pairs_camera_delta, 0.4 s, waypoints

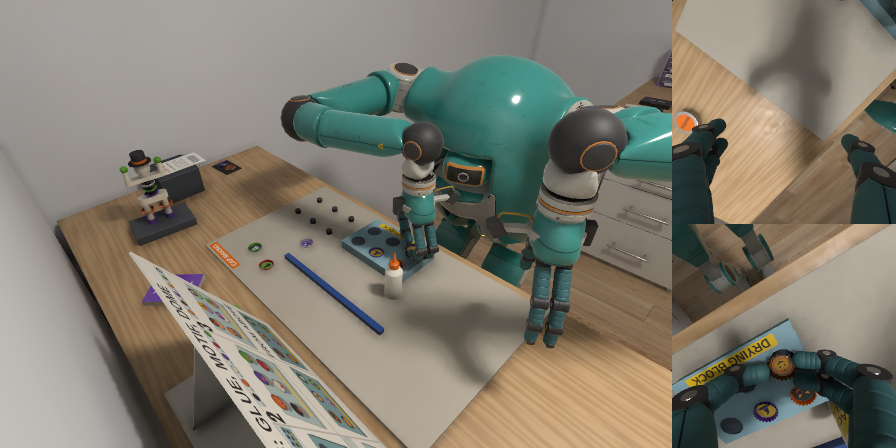R 157 53 798, 6 80 59, 26 56 -79, 22, tips 0 -23 129, 12 16 131, -12 16 131. L 281 101 559, 6 81 59, 24 -58 78, 126, tips 0 73 146, 12 -71 147, -12 -71 147. Base. Camera 557, -5 -81 -59

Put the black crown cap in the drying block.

R: position x=+1 y=+10 z=+4 rotation rx=+0.3 ry=+1.6 rz=+0.7 grip=-2 thumb thumb_x=+0 thumb_y=+0 thumb_z=+0 | L: position x=+0 y=+0 z=+0 thumb thumb_x=+0 thumb_y=+0 thumb_z=+0 index index_x=+0 index_y=+0 index_z=+0 middle middle_x=+0 middle_y=+0 middle_z=+0 | base forward=+0 left=+0 turn_left=+0.0
